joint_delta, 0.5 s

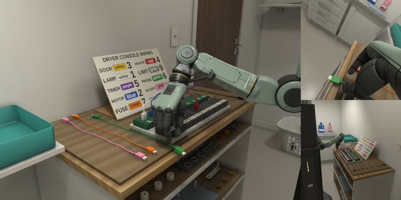R joints 76 22 89 37 -100 -59, 333 -471 911, 0 10 -100, 100 -8 0, 12, tips 19 34 149, 20 78 150, 8 53 89, -13 49 79. Torso joints 697. Base. Camera 949 -103 1267, -76 -57 -32, -60 80 0

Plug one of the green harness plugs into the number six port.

R497486514490518488492t500505500i501494500r500500500
